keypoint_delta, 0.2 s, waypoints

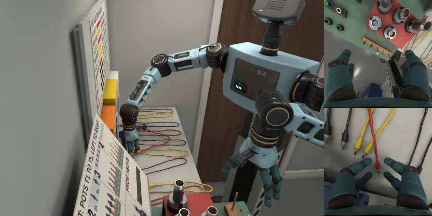R -117 791 952, 2 100 1, 49 0 -87, 26, tips 19 -21 131, 19 21 131, -19 21 131, -19 -21 131. L 257 471 459, 0 100 0, -60 0 80, 112, tips 19 66 131, 19 -66 131, -19 -66 131, -19 66 131. Base. Camera 1646, 3 49 87, 100 -5 0

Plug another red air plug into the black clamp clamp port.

R503516500496499502506499498t500500500i500500500m500500500r500500500 L500500500 B500500500
